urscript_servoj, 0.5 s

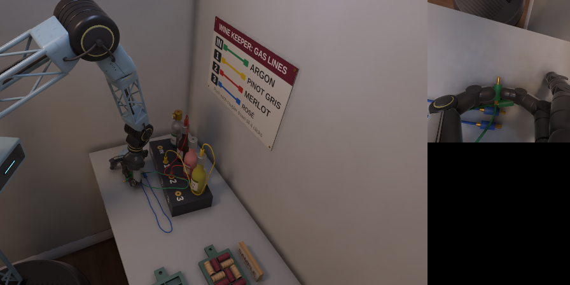R joints -32 57 14 109 -15 28 -71, 435 400 5, -21 -7 -98, -60 80 7, 6, tips 0 -18 157, 30 98 175, 0 11 160, -30 113 166. Torso joints 601. Base. Camera 677 -432 942, 10 76 -64, 99 -3 12
servoj([-0.5651, 0.9899, 0.2503, 1.9016, -0.2650, 0.4812, -1.2479])
rq_move(245)
set_thumb([0.000, -0.018, 0.157])
set_index([0.030, 0.098, 0.175])
set_middle([0.000, 0.011, 0.160])
set_ring([-0.030, 0.113, 0.166])
set_torso([0.601])
set_base([0.000, 0.000, 0.0000])

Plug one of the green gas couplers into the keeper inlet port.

servoj([-0.5843, 0.9183, 0.2322, 1.9583, -0.2781, 0.4216, -1.2215])
rq_move(255)
set_thumb([0.000, -0.006, 0.150])
set_index([0.030, 0.094, 0.176])
set_middle([0.000, -0.009, 0.147])
set_ring([-0.030, 0.103, 0.172])
set_base([0.000, 0.000, 0.0002])
